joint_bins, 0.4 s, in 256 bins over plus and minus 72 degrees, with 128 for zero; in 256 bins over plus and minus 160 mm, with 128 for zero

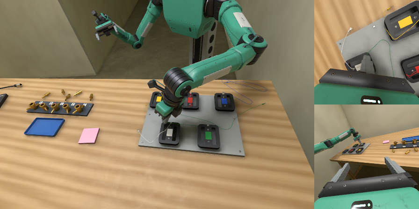R joints 25 28 8 114 -86 78 -26, 575 -231 185, 40 90 -16, 90 -42 -15, 110. L joints 82 47 -72 61 -91 85 103, 759 421 63, 17 -22 -96, -99 -2 -17, 0. Torso joints 494. Camera 1006 722 586, -40 -55 -74, -71 70 -13

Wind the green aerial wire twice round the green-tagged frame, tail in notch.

128 128 128 128 128 128 128 255 127 133 133 127 126 115 136 0 128
